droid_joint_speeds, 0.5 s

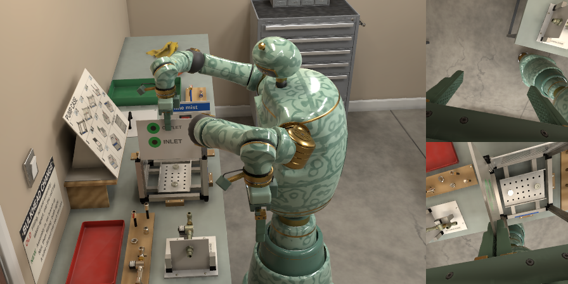R joints 114 10 -80 83 -123 131 30, 464 -2 332, 1 0 -100, -3 -100 0, 3. L joints 121 11 63 99 13 135 10, 228 579 386, 0 0 -100, 0 -100 0, 110. Torso joints 312. Base. Camera 361 1513 1187, -3 -85 -52, -100 5 -3

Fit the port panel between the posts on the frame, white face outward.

[-0.05, 0.01, 0.00, 0.04, -0.02, -0.04, 0.05, 1.00, 0.00, 0.00, 0.00, 0.00, 0.00, 0.00, 0.00, 0.00, 0.000, 0.000, 0.000, 0.000]
